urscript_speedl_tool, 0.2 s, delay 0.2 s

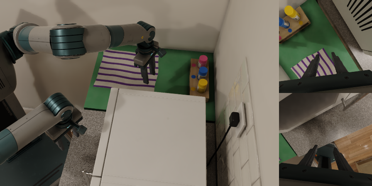R -263 1039 515, -7 100 5, -66 -1 -75, 63. L 52 1053 837, 11 99 -4, -52 2 -85, 48. Base. Camera 2091, 1 82 58, 100 -1 0

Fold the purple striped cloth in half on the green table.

speedl(in_tool([-0.073, -0.088, 0.061, 0.01, -0.06, -0.04]), a=5) # right
rq_move(159) # right
speedl(in_tool([-0.159, 0.183, 0.028, -0.05, -0.28, 0.14]), a=5) # left
rq_move(168) # left
set_base([0.000, 0.000, 0.00])
